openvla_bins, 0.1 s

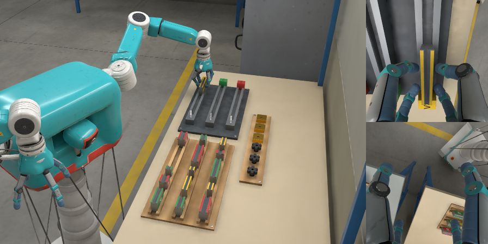R -351 168 1046, 0 83 56, 64 -43 64, 126, tips 0 -73 123, 72 0 123, 0 72 123, -72 0 123. L 93 -182 1939, 2 83 56, -86 30 -42, 39, tips 0 26 122, 26 0 123, 0 -26 123, -25 0 123. Base. Camera 1871, 0 -83 -56

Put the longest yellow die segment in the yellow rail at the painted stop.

128 128 128 128 128 128 255 128 128 128 128 128 128 128 128 128 128 128 128 128 124 121 128 128 128 121 128 127 128 127 128 128 128 129 128 128 128 128 128 128 128
